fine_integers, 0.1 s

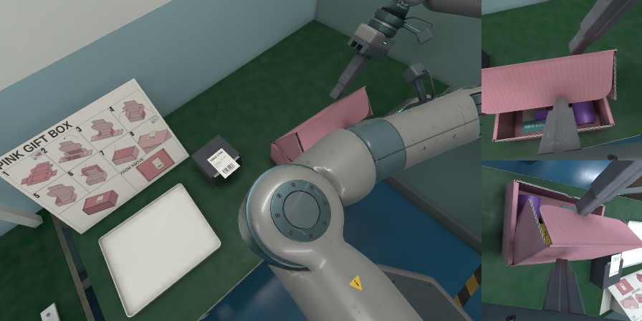R 734 -80 944, -3 54 -84, -5 84 55, 0. L 629 -43 927, 60 3 -80, 5 -100 1, 0. Base. Camera 440 338 1441, 46 -16 -87, -51 -85 -12
73402,-7990,94432,792,-29995,-8903,0,62920,-4350,92677,-29707,-830,-9821,0,0,0,0

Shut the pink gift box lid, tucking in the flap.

72228,-8052,93618,789,-29996,-8900,0,62231,-4342,90968,-29008,-794,-11592,0,1,-2,-3
